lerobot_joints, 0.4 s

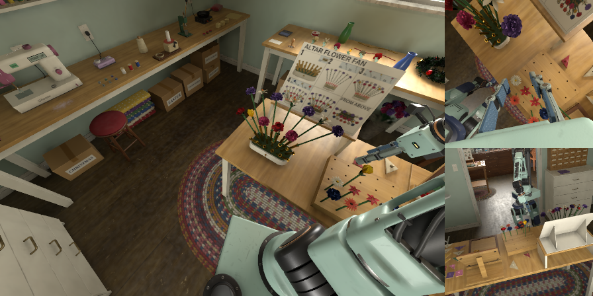R joints 42 21 3 108 19 53 -98, 431 -231 304, 18 21 -96, 73 -69 -1, 57. Torso joints 443. Base. Camera -12 157 787, 54 18 -82, 32 -95 0
{"j1.pos": 41.8, "j2.pos": 20.6, "j3.pos": 2.7, "j4.pos": 107.6, "j5.pos": 19.0, "j6.pos": 52.9, "j7.pos": -97.5, "grip.pos": 41, "t1.pos": 442.6, "forward.pos": 0.0, "left.pos": 0.0, "turn_left.pos": 0.0}

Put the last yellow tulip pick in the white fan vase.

{"j1.pos": 42.9, "j2.pos": 29.8, "j3.pos": 0.1, "j4.pos": 93.8, "j5.pos": 15.6, "j6.pos": 59.0, "j7.pos": -95.1, "grip.pos": 41, "t1.pos": 442.6, "forward.pos": 0.0, "left.pos": 0.0, "turn_left.pos": 0.0}
